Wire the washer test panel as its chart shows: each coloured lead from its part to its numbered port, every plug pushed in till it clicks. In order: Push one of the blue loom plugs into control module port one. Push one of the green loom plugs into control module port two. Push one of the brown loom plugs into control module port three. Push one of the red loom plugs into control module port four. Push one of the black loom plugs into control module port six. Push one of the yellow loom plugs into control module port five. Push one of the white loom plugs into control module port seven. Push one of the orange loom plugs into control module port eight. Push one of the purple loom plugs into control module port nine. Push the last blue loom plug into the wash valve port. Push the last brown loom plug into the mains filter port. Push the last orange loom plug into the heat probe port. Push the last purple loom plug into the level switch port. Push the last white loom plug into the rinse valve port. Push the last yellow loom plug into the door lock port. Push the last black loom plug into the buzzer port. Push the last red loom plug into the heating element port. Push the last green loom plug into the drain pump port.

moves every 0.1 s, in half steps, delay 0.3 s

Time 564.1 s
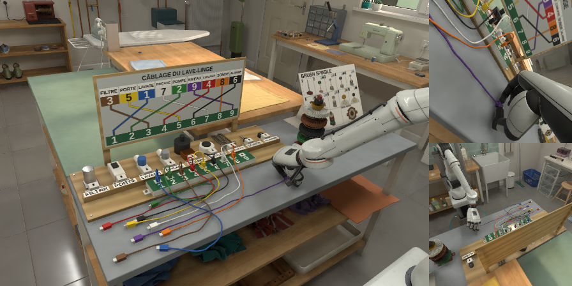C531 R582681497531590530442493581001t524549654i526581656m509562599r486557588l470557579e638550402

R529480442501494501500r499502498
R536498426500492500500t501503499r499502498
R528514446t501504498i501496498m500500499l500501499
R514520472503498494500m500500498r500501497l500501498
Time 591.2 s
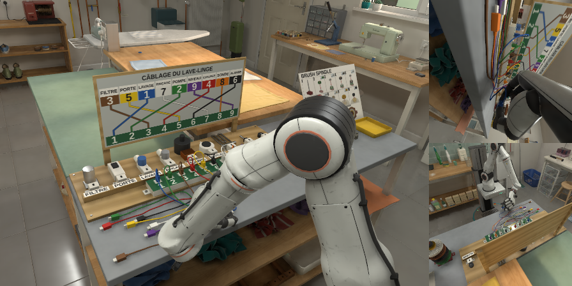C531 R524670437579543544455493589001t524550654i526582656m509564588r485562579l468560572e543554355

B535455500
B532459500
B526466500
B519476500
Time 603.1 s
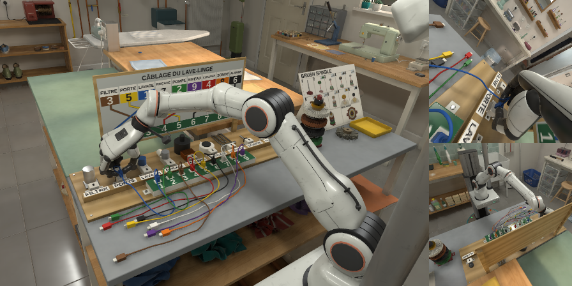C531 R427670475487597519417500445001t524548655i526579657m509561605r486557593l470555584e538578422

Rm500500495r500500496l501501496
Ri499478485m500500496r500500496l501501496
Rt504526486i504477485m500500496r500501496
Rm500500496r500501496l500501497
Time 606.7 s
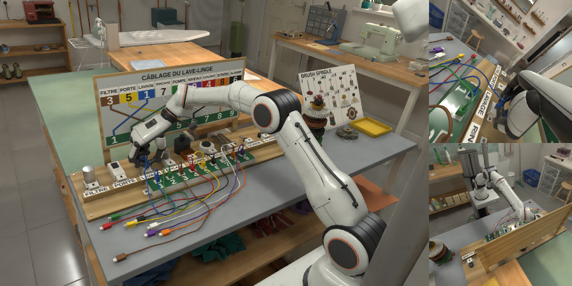C531 R448670489489599498414490451000t522551655i527578657m509564589r486560580l469560572e545582434

R504508499501504499500
R504506499501508499500
R504510499
R504514499500502500500
R504520499500502500500
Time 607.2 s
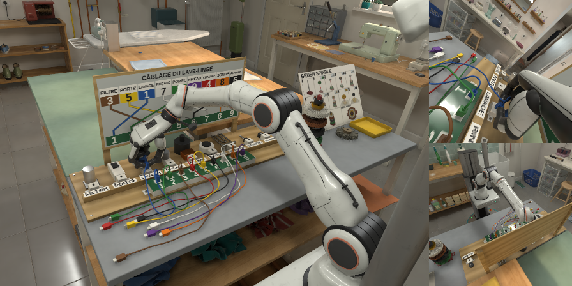C531 R448670489489599499413490453000t522551655i527578657m509564589r486560580l469560572e545581434

R506524500
R506526500
R506524500
R504526499
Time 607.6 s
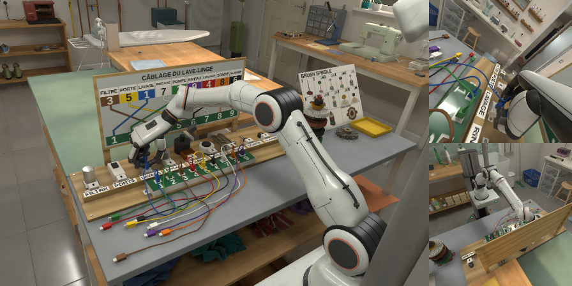C531 R448671489489599499411490455000t522551654i527578657m509564589r486560580l469560572e545580433

hold
hold
R503510500t505522490i504480488m500500501l501499501
R503496500t503506498i500497497m500499507r499500504l500500504
R501492501t500486503i497517502m500497511r500497512l501499507
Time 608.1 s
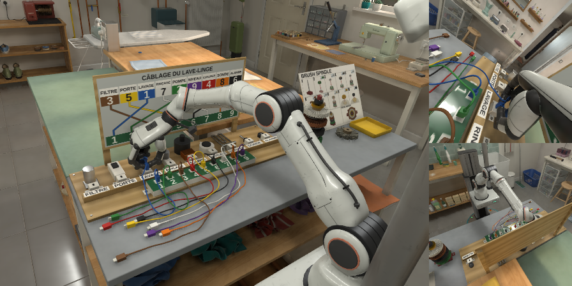C531 R448672489489599500411490455000t522551654i527579656m509564589r486560580l469560572e545580433

R500490500t500479505i497524503m500499508r500498508l501498507
R500488497t499476505i497524504
R499486496t500489501i498510501m499501507r500500503l500499502
R497486497t501498499r500499504l500500502
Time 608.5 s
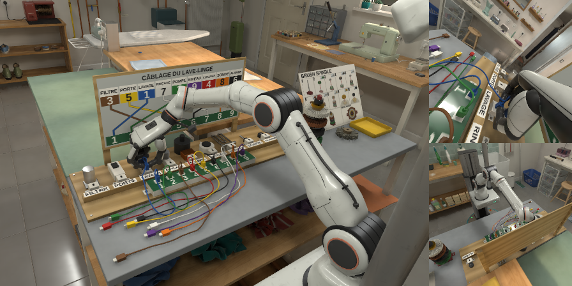C531 R448671489490599499411490455008t522545656i525588657m509561598r486558588l469558578e545580433

R496486496i500499500r500500503l500500502
R496488496m500500501r500499502l500500502
R494486494
R494486494l501499501
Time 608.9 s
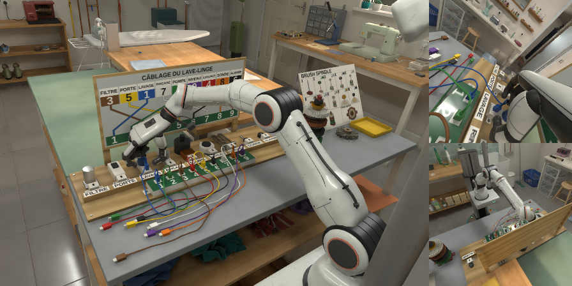C531 R447669489490599499411490455033t522529658i522604660m508562605r486557593l469557582e545580433

R491484494l501499501
R490484493l501499501
R489476492
R487444487500504500500
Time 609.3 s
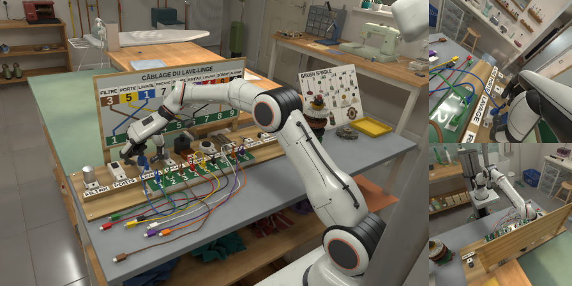C531 R445666488490599499411490455032t523530658i522603660m509562605r486557594l469556583e545579432

R488418483500512500500t501503497i501497497l500500501
R494434475501530499500t501509497i501492497
R500474466501548496500t502512497i502489497
R504496459503558497500t501509499i501491499
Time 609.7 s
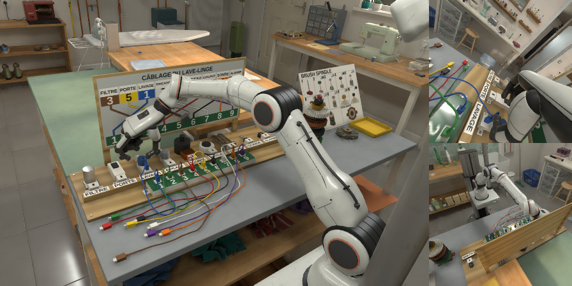C531 R442660486490599499411491456032t523530658i522603660m509562606r486557594l470556584e544578430

R507500459503560497500
R507500465503554497500t500501500
R505500469503546497500
R505500472503542497500t500497500
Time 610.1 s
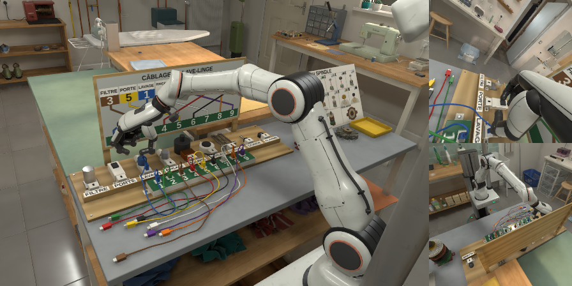C531 R441652478493600503401493492014t524542655i524592657m509562605r486557594l470556585e551565418

R504500473503538497500t500501499i501495499m500500499r500501498l501500498
R504500476503534497500t500501500i500499500m500500501r500501500l501500500
R504500479503532497500t500504499i500497499m500500499r500500499l500500499
R505500477503534497500t500501500i499502500m500500501r500500501l500500501
